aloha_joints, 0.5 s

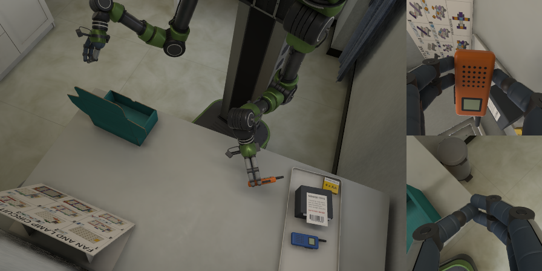R joints 46 11 123 54 -110 83, 491 -477 981, 53 -21 -82, -37 -93 1, 0, tips 0 -4 144, 12 4 146, -12 4 146. L joints -2 -11 130 -31 -110 32, 449 369 926, 54 74 -40, -47 -13 -87, 41, tips 0 29 145, 12 -30 146, -12 -29 146. Torso joints 577. Base. Camera 878 427 1904, -40 -29 -87, -64 77 4
[-0.029, -0.195, 2.275, -0.545, -1.918, 0.551, 0.33, 0.000, 0.029, 0.145, 0.012, -0.030, 0.146, -0.012, -0.029, 0.146, 0.802, 0.183, 2.146, 0.945, -1.913, 1.448, 0.00, 0.000, -0.004, 0.144, 0.012, 0.004, 0.146, -0.012, 0.004, 0.146, 0.577, 0.000, 0.000, 0.000]

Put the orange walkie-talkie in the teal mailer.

[-0.190, -0.294, 2.374, -0.586, -1.920, 0.208, 0.21, 0.000, 0.018, 0.142, 0.012, -0.021, 0.144, -0.012, -0.020, 0.144, 0.801, 0.184, 2.145, 0.945, -1.912, 1.447, 0.00, 0.000, -0.004, 0.144, 0.012, 0.003, 0.145, -0.012, 0.003, 0.145, 0.577, 0.000, 0.000, 0.000]
